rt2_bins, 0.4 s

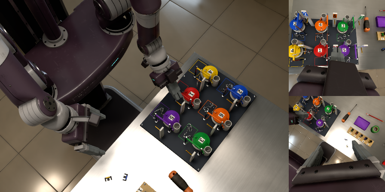R 324 -159 301, 33 28 -90, 69 -73 3, 94. L 376 137 130, 61 -10 -79, -16 -99 0, 2. Base. Camera 616 -226 1121, -30 27 -92, 76 65 -6

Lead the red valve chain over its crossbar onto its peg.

0 128 128 128 128 128 128 0 130 125 127 128 127 126 254 128 128 128
